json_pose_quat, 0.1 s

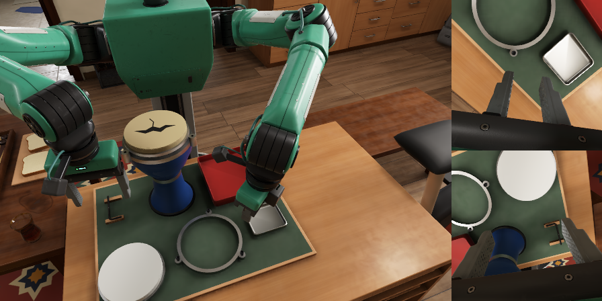R 680 -157 291, -5 0 -100, -4 -100 1, 82. L 721 136 196, -16 -11 -98, -69 73 3, 32. Base. Camera 1113 7 753, -72 14 -68, 23 97 -4
{"right": {"position": [0.680, -0.157, 0.291], "rotation": [0.003, 0.999, -0.020, -0.027], "gripper": 0.082}, "left": {"position": [0.721, 0.136, 0.196], "rotation": [0.093, 0.369, -0.924, 0.021], "gripper": 0.032}, "base": [0.000, 0.000, 0.000]}

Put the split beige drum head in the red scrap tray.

{"right": {"position": [0.650, -0.183, 0.317], "rotation": [-0.001, 0.998, 0.063, -0.016], "gripper": 0.096}, "left": {"position": [0.718, 0.140, 0.225], "rotation": [0.089, 0.360, -0.928, 0.021]}}
